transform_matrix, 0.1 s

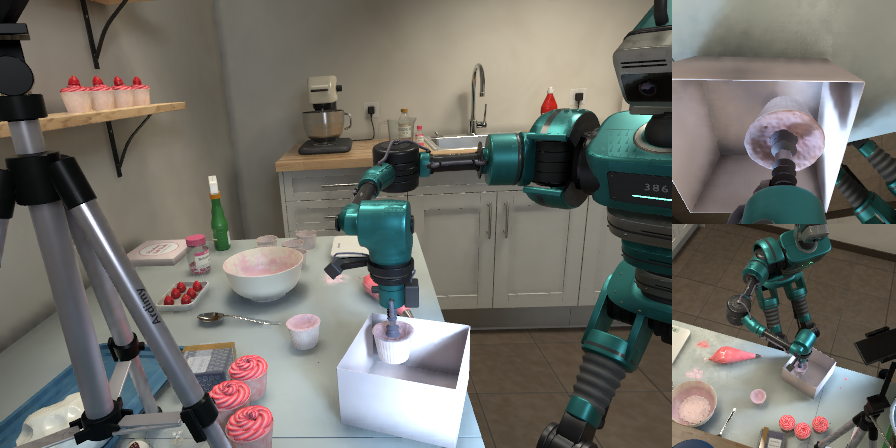R 492 -233 93, 0 -1 -100, -75 -66 1, 0. Camera 958 201 477, -61 -73 -30, -75 66 -7
matrix: 0.665 -0.747 -0.004 0.492 -0.747 -0.665 -0.006 -0.233 0.002 0.007 -1.000 0.093; gripper: 0.000

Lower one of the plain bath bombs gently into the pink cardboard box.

matrix: 0.664 -0.747 -0.001 0.493 -0.747 -0.664 -0.006 -0.233 0.004 0.005 -1.000 0.060
